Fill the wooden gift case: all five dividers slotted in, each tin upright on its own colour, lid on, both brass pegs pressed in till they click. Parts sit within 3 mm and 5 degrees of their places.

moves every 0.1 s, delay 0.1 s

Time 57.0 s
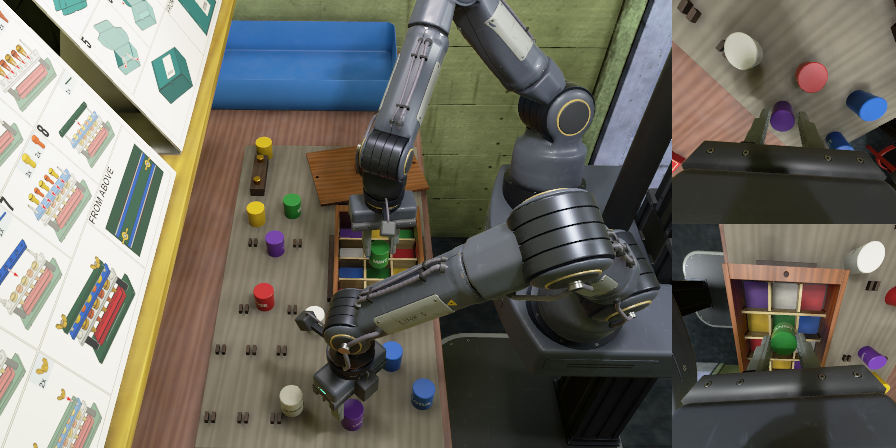C548 R518736450500600500401500489035e544633509 L503746379500600500572500569041e557631367

R500527500e486514494 L501503500
R502519500
R502511501
hold
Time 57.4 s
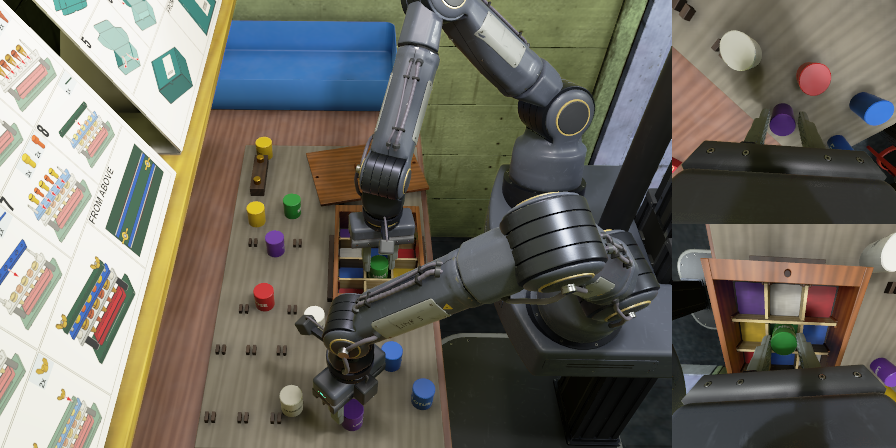C548 R518744450500600500401500489035e540637507 L503747379500600500572500569041e557632367

hold
R500500501
hold
hold
hold
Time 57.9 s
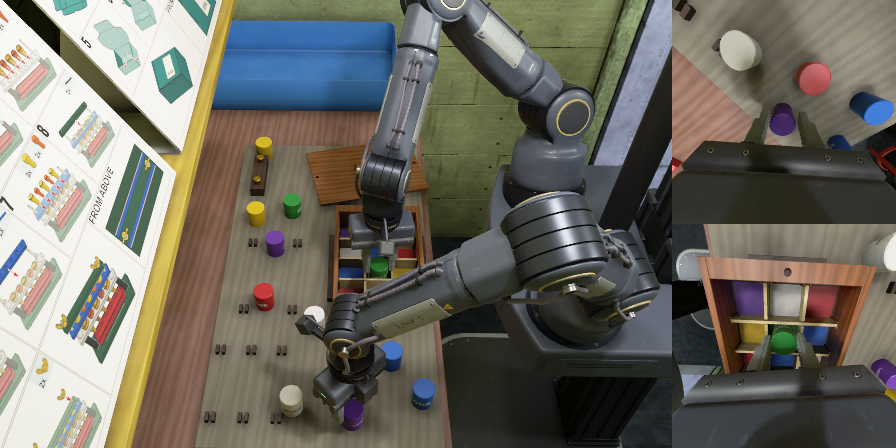C548 R518745450500600500401500489035e540637507 L503747379500600500572500569041e557632367

R501500501500500500510 L501499501500500500460
R501500501500500500506
hold
hold
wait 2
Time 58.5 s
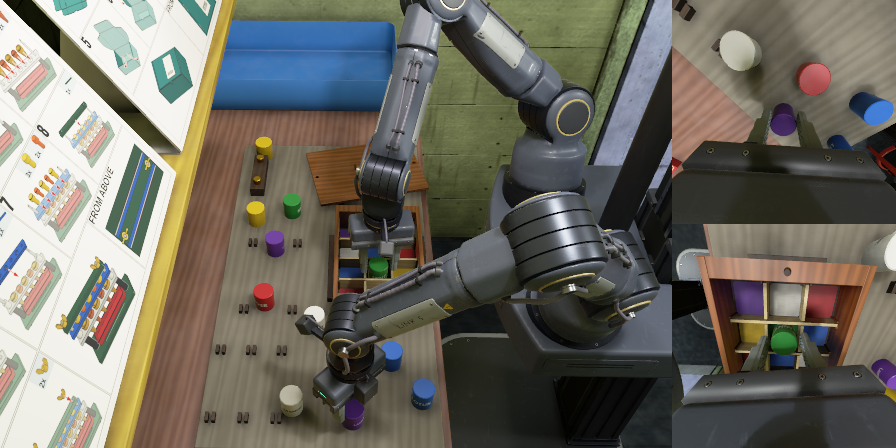C548 R518745450500600500401500489041e539637507 L503747379500600500572500569035e557632367

R501497500 L501498501
R501490501 L501493501
R501483501 L503484506
R500477502500501500500 L507469516
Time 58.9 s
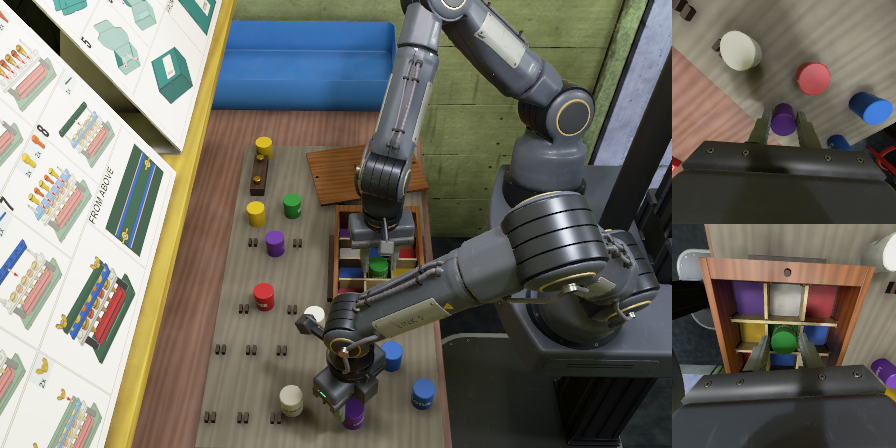C548 R518742450500600500401500489041e541635508 L503745379500600500572500569035e558630368

R494479505499505500500 L513462530
R480486513499512500500 L519462544
R466496521500520500500 L523473553
R453499528500528500500 L524485557
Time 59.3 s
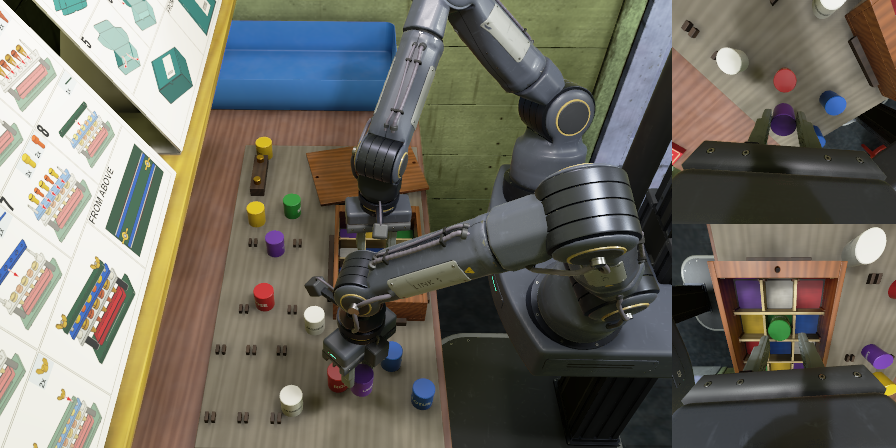C548 R512735454500600500400500500041e543634512 L509731392499600500572501569035e568622374

R448500532500532500500 L524495557
R445500534500534500500 L524499557
R446500533500533500500 L524499556
R445499534500533500500 L525499556
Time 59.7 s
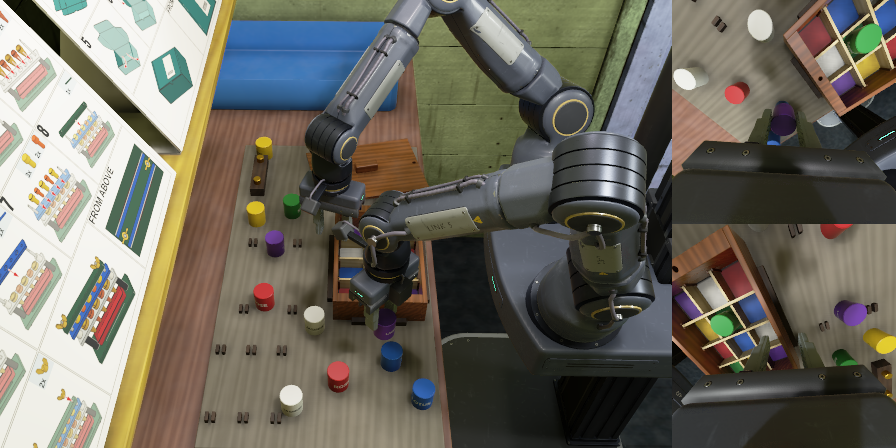C548 R491736467501600500411501545041e538639515 L519729416500600500572501569035e567620381

R444499534501533501500 L524500553
R445500533501533501500 L519501544e487502516
R448501531500531501500 L514502531
R456505527500527501500 L508504516
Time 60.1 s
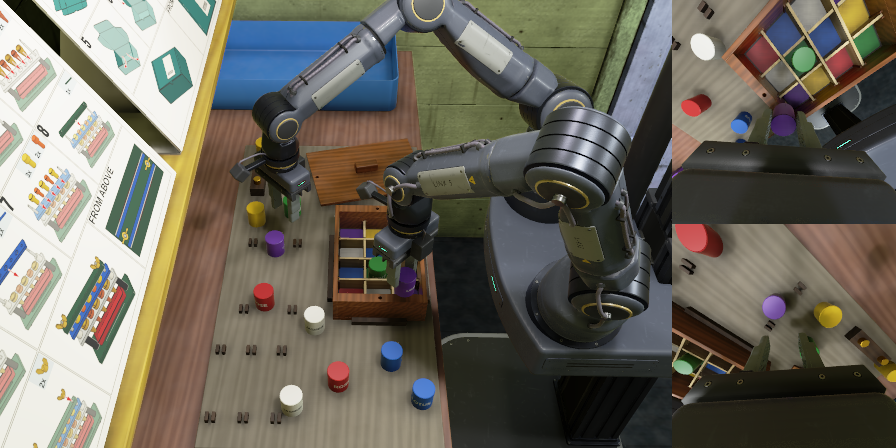C548 R467736481501600500442500581041e531649514 L528729436500600500572501569035e563620388

R467509520500520501500 L504505506
R481513511500512501500 L501503501
R494512504
R500507500
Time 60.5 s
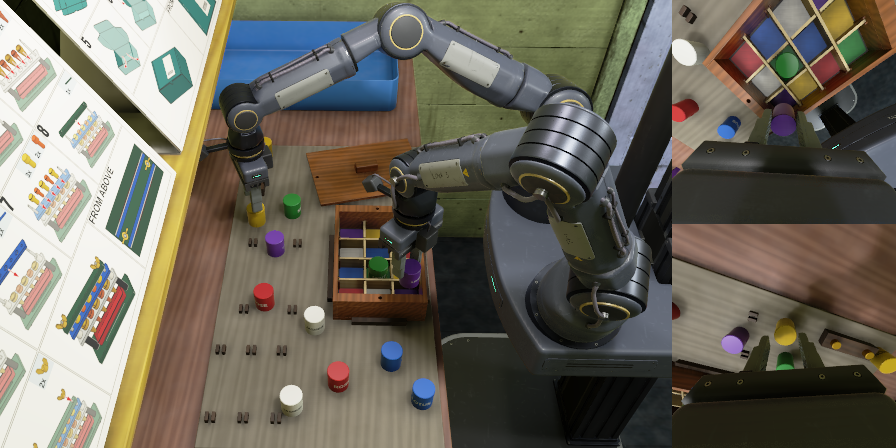C548 R455740489500600499464501593041e526657513 L529731439500600500572500569035e561620389

R501501500500500500500
hold
hold
hold
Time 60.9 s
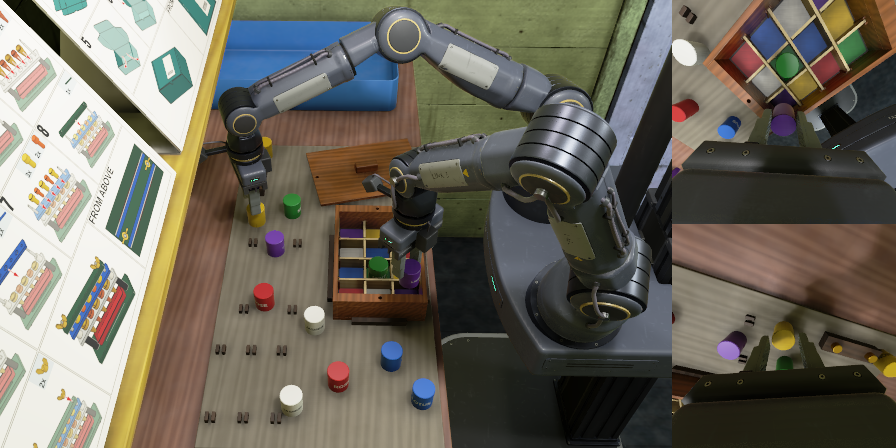C548 R455741489500600499464501593041e526658513 L529731439500600500572500569035e561620389

hold
hold
R502499499 L501500500
L501500499
R501499499
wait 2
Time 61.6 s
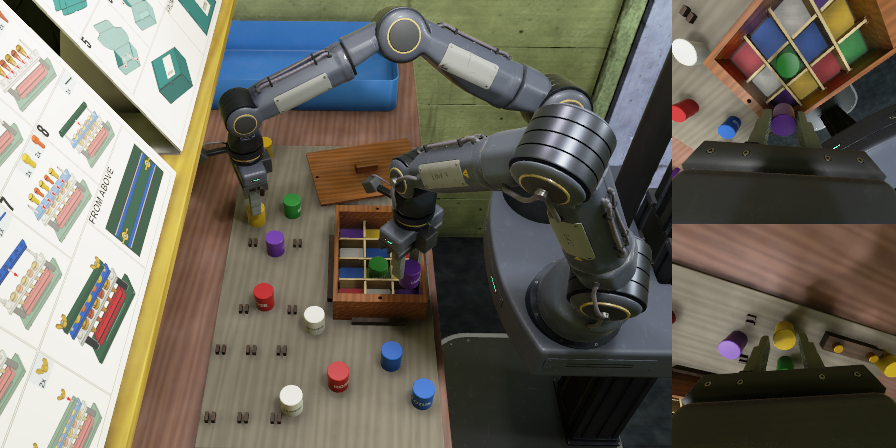C548 R455741488500600499464501593041e526658512 L529731438500600500572500569035e561620389

R501505500 L501501501
R502510500 L501503501
R502513501 L500512501
R501511501 L500522501
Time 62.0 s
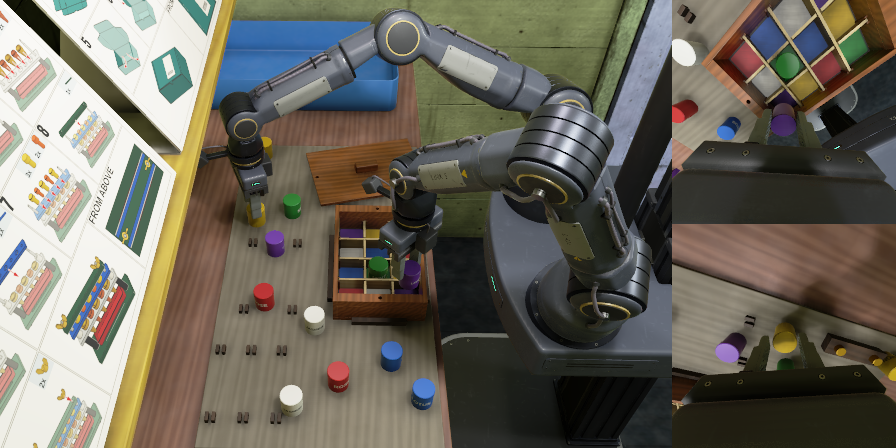C548 R456745488500600500464501593041e525659512 L529733439500600500572500569035e559621390

R500506500 L501528500
L502527500
R501499500 L501519500
L501511500
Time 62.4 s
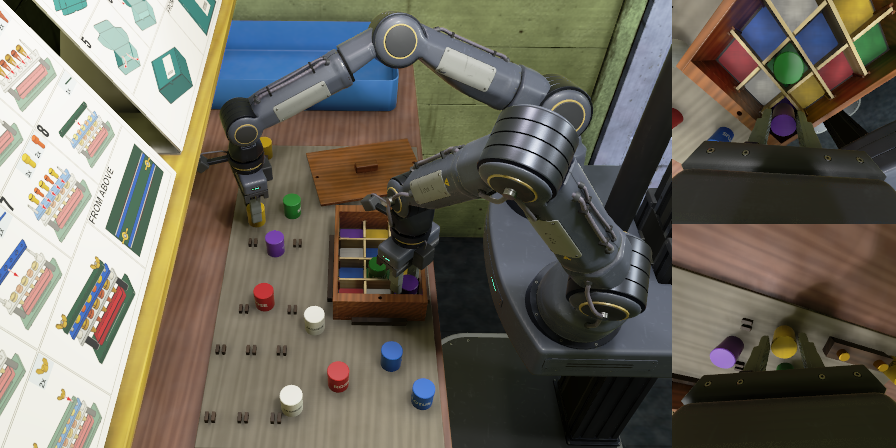C548 R455747489500600499464501593041e525660512 L529744439500600500572500569035e552624394

hold
hold
hold
R501499500501500500460 L500500500500500500510
L500500500500500500506
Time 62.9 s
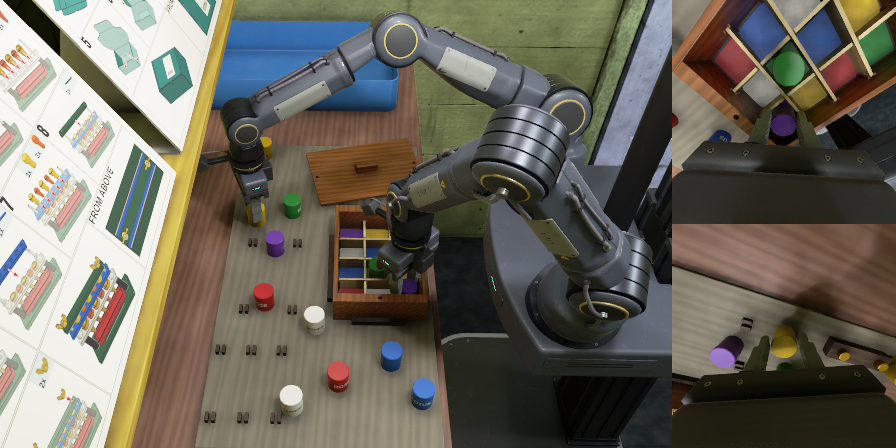C548 R455747489500600500464500593041e525660512 L529745439500600500572500569035e552625395

hold
hold
hold
hold
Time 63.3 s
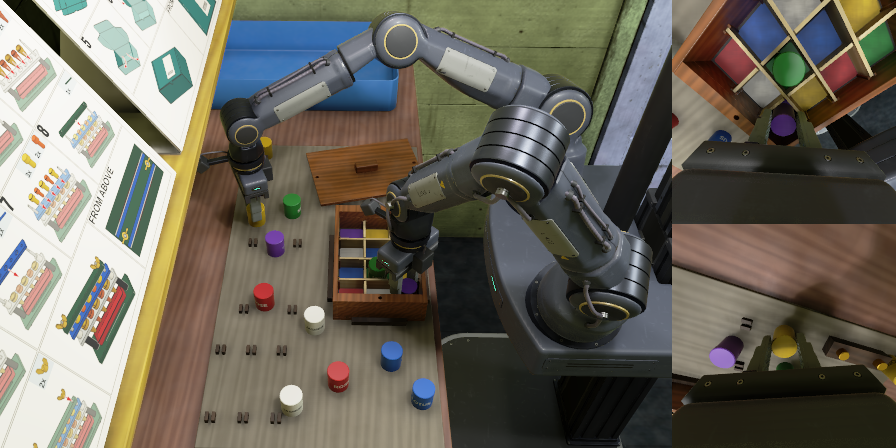C548 R455747489500600500464500593035e525660512 L529745439500600500572500569035e552625395

hold
L501500500
R501496499 L501496500
R502490499 L501490500
